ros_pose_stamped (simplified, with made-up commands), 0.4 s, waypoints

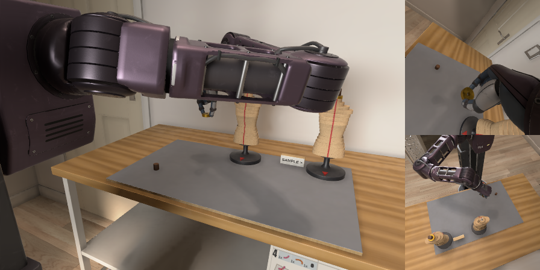R 454 -154 200, 0 -1 -100, 46 89 0, 14, tips 13 21 104, 13 56 105, 5 38 52, -8 35 48, -18 34 43. Base. Camera -207 -421 360, 87 37 -31, 39 -92 -1
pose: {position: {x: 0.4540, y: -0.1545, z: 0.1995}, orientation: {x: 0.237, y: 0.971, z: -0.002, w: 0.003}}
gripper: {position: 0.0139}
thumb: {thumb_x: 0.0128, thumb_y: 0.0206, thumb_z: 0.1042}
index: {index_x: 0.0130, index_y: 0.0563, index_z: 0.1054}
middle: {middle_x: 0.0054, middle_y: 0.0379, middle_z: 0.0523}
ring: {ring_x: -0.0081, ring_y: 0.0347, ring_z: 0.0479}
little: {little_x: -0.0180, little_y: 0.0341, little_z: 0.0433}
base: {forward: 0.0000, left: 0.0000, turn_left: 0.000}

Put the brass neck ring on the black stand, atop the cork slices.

pose: {position: {x: 0.5398, y: -0.2032, z: 0.2723}, orientation: {x: 0.408, y: 0.913, z: -0.005, w: 0.007}}
gripper: {position: 0.0000}
thumb: {thumb_x: 0.0136, thumb_y: 0.0317, thumb_z: 0.1014}
index: {index_x: 0.0146, index_y: 0.0434, index_z: 0.1023}
middle: {middle_x: 0.0054, middle_y: 0.0379, middle_z: 0.0522}
ring: {ring_x: -0.0091, ring_y: 0.0356, ring_z: 0.0470}
little: {little_x: -0.0180, little_y: 0.0351, little_z: 0.0423}
base: {forward: 0.0001, left: 0.0001, turn_left: 0.000}
